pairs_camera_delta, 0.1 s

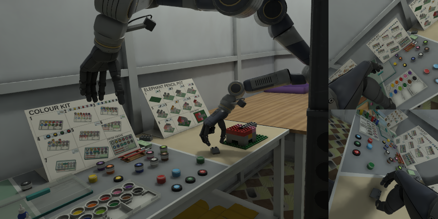R 214 136 1062, 9 97 20, -98 12 -14, 44, tips 15 17 124, 24 76 125, 6 76 125, -10 40 66, -22 39 59. L -140 -29 637, 9 97 21, 65 10 -75, 96, tips 15 12 123, 21 -106 124, 4 -106 125, -13 -107 122, -28 -104 102. Base. Camera 422, -9 -97 -21

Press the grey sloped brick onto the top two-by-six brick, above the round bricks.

R: position x=+1 y=+1 z=+0 rotation rx=+0.0 ry=-0.1 rz=+0.1 grip=-1 thumb thumb_x=+0 thumb_y=+1 thumb_z=+0 index index_x=+0 index_y=+0 index_z=+0 ring ring_x=+0 ring_y=+0 ring_z=+0 little little_x=+0 little_y=+0 little_z=+0 | L: position x=+0 y=+0 z=+0 thumb thumb_x=+0 thumb_y=+0 thumb_z=+0 | base forward=+0 left=+0 turn_left=+0.0
